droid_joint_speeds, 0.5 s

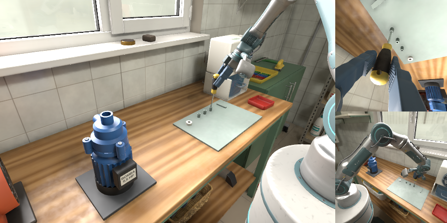R joints 18 42 92 39 51 -112, 646 -67 172, 17 46 -87, -93 37 1, 33. Torso joints 271. Base. Camera -127 487 539, 81 -31 -50, -35 -94 3

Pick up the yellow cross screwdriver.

[0.00, 0.01, 0.00, 0.01, 0.01, -0.01, 0.40, 0.000, 0.000, 0.000, 0.000]
